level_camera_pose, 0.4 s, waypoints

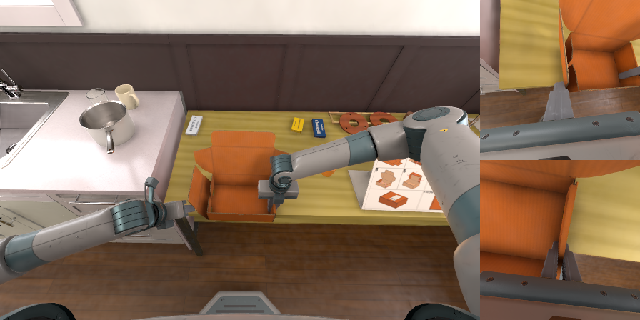R 125 760 357, -1 100 0, 100 1 -2, 9. L -172 687 322, 33 82 47, 93 -37 0, 0. Base. Head 0 52. Camera 1586, 0 79 62, 100 0 0
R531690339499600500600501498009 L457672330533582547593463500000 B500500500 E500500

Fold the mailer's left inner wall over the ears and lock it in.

R531691339498600500600502500007 L466671337541590517591458499062
